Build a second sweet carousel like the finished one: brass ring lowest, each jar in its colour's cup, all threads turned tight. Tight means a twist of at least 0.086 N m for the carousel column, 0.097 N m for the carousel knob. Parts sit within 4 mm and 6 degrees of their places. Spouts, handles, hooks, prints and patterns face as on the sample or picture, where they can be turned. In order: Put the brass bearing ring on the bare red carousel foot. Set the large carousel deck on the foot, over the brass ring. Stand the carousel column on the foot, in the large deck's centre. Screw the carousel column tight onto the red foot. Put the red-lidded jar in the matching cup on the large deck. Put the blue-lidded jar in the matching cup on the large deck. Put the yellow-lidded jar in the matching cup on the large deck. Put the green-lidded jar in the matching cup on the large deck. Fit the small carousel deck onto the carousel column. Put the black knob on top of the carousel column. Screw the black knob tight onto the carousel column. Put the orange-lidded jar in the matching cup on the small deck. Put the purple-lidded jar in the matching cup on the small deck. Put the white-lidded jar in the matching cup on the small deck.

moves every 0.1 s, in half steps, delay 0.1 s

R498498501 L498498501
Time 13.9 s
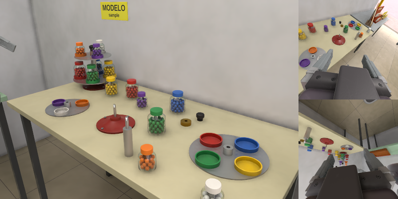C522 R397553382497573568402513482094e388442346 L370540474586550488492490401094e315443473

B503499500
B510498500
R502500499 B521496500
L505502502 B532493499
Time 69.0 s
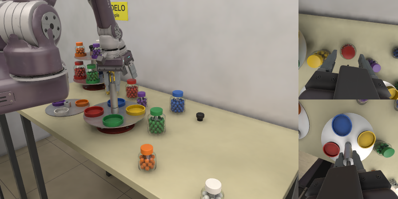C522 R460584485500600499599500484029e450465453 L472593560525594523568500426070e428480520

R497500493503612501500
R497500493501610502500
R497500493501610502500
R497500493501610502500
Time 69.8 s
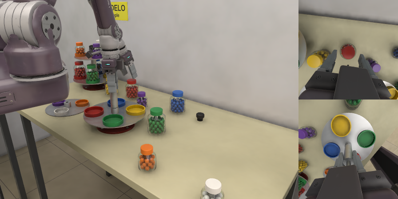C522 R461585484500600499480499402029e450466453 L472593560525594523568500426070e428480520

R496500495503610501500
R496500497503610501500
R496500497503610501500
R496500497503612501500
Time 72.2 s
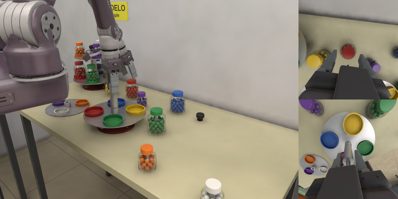C522 R460585484500600500554500416040e450466452 L472593560525594523568500426070e428480520

R499498498501394497500
R498498496500394500500
R498498496500394500500
R499500498499396498500
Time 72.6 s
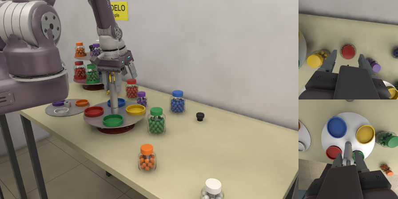C522 R460585484500600500597500477040e450466452 L472593560525594523568500426070e428480520

R499500498499394498500
R498498496500394500500
R500498496500394500500
R500498496499394498500
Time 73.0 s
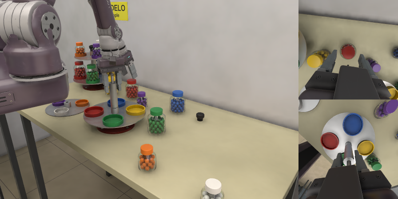C522 R460585484500600500586500551040e450466452 L472593560525594523568500426070e428480520

R499498498501402497500
R499498498502438499500
R499498498500476500500
hold
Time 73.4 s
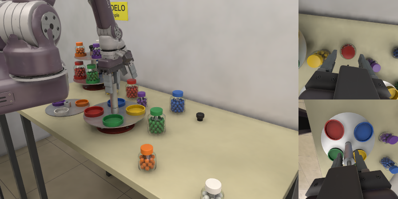C522 R460585484500600500545500589040e450466452 L472593560525594523568500426070e428480520

hold
R498500496500510500483 L502508499
R498500496500524500500 L502520499
R501500497500558500500 L504532500
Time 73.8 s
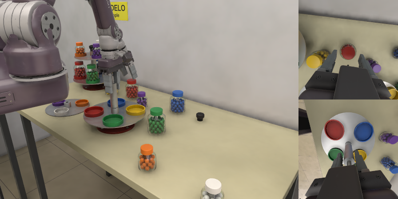C522 R460585485500600500549500587029e450466452 L472594560525594523568500426070e428481520

R499498494501590502500 L507538501
R498498496503608501500 L506532499
R498498496502614499493 L504520498
R498500496500614500500 L501508497
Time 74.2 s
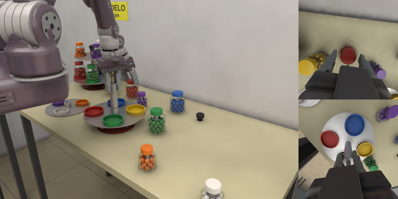C522 R460585484500600500590500543030e450466452 L473602561525594523568500426070e431488522

R498500496502616499504
R498500496502614499500
R498498496500614500500
R498498496500616500500
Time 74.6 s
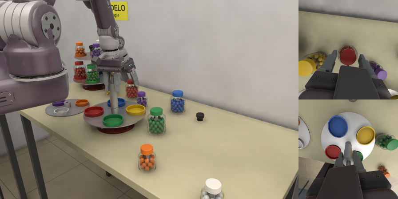C522 R460585484500600500593500464029e450466452 L473603561525594523568500426070e431489522

R499498498503608501500
R501500497502568499500
R501500497500530500500
R501500497501508502500
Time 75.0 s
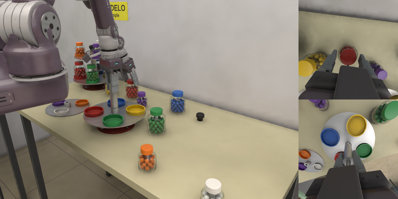C522 R460585484501600500558499418029e449466452 L473603561525594523568500426070e431489522

hold
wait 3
L503498496
hold
L502498495
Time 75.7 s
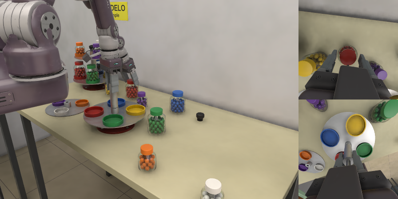C522 R460585484500600500556500417029e450466452 L474603561525594523568500426070e431489522

hold
hold
hold
R501500497501538502500
R501500497501576502500
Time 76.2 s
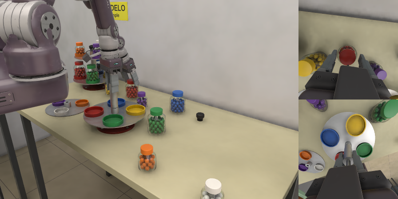C522 R460585484500600500556500417029e450466452 L474603560525594523568500426070e431489522

R501500497501592502500
R501498497503596501500
R500498496503596501500
R500498496503590501500
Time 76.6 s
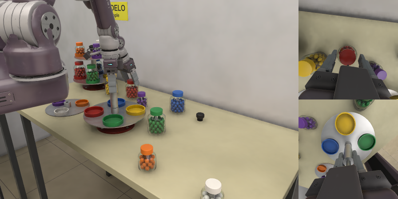C522 R460585484500600499502499400029e450466452 L474603560525594523568500426070e431489522

R498498496503558501500
hold
R498498496502506499500
hold
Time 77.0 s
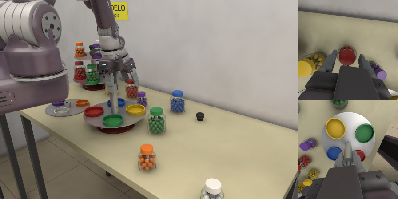C522 R460585484500600499462499408029e450466452 L474603560525594523568500426070e431489522

hold
R498498496503546501500
R498498496503590501500
R498500496503610501500
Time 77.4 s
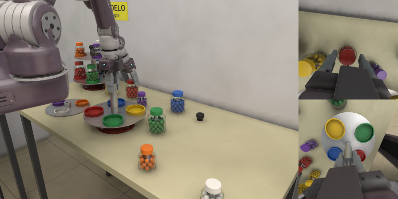C522 R460585484500600499452499412030e450466452 L474603560525594523568500426070e431489522

R499500494502602499500
R499500494502568499500
R498500496500530500500
R498498496
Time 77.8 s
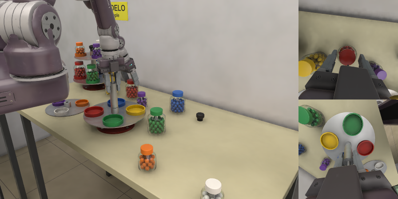C522 R460585484500600500409500459029e450466452 L474603560525594523568500426070e431489522

hold
R498498496502502499540 L499496498500500500460
L499496498500500500460
L498498496500500500460
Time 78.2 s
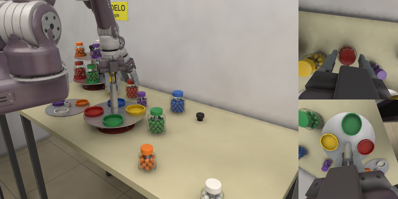C522 R460585484500600500407500462035e450466452 L474603560525594523568500426061e431489522

L498498496500500500490
R499498498 L499498498500500500490
R499484498 L499498498500500500490
R499468498
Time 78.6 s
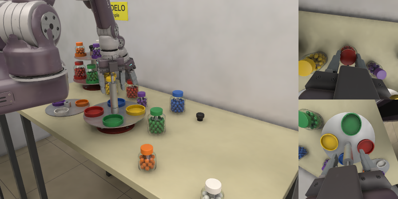C522 R460585484500600500407500463069e450466452 L474602560525594523568500426046e431489522

R499448498
R499436498
R498442496
R498458496498492501500
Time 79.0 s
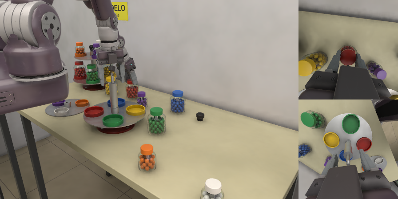C522 R460575484500600501407500463069e448459447 L474602560525594523568500426046e431489522

R501478497498454501500
R501494497500412500500
R499500498499392498500
R499496498499394498500
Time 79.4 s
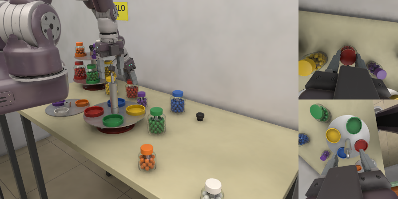C522 R460570484500600500423500436069e447456444 L474602560525594523568500426046e431489522

R499486498499426498500
R502472499499462498500 L501496497
R514456502498476496500 L501486497
R530448508499474494500 L499470498
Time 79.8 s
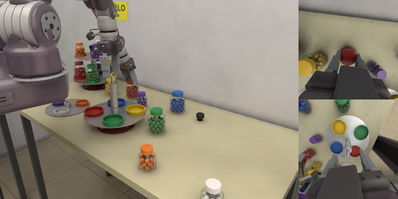C522 R460567484501600499468500405069e446455443 L474602560525594523568500426046e431489522

R554468517498468492500 L498446496
R576494526498464492500 L496430491502498499500
R587514530498464492500 L488422470500486500500
R588522532500464491500 L476426447498476501500
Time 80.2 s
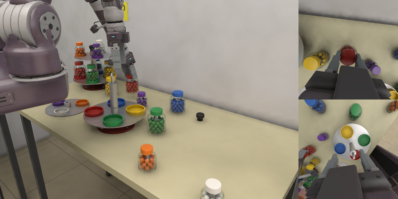C522 R471561488505600499491500400069e450454443 L473593560525594524568500427046e429481519

R585526531501462488500 L464444422500470500500
R585524531503462488500 L455468404500468500500
R585524531504462489500 L452484397500466500500
R586526533504462489500 L451488395498466501500
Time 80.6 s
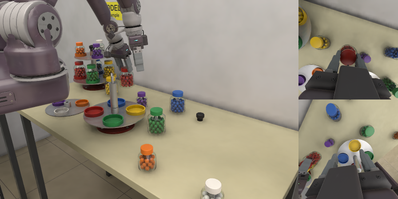C522 R489566496511599501518499402069e458462448 L467582546520594528581500441046e422471505

R589526536504462489500 L451490395498466501500
R588526536505462491500 L451492395498466501500
R585526535505462491500 L451492395498466501500e469486442
R584528534507462490500 L451490395497468499500
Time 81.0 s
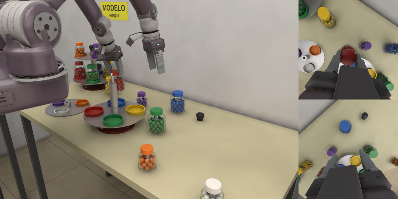C522 R507571504515599507544500410069e468473452 L457580525513594532593500463046e412469489

R579538532508462489500 L451488395497468499500
R568550528507464490500 L449490396498466501500
R547560520507466492500 L452490397498466501500
R528562513508472494500 L452494401498468501500
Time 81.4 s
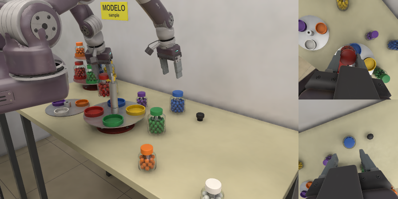C522 R523579511517597515567500426069e477486455 L448577503505594534599500486046e405466478

R511552506505482496500 L459504416498472501500
R503536501503492496500 L467516434498478501500
R497520499 L480524461498486501500
R497508499 L490524483
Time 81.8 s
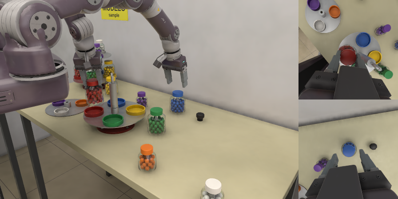C522 R527590513517596521577500436069e480496456 L440578486498594535600500505046e404465470

L495514494
L500504496
L499500498
hold
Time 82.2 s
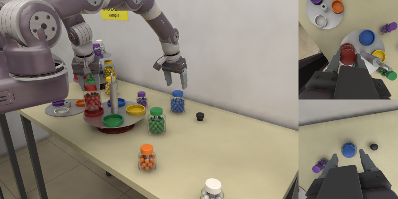C522 R527591513518596521577500436069e480496456 L439582484497594534600500508046e406467469

hold
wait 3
R498498501 L497498499
L496498500
R497496499
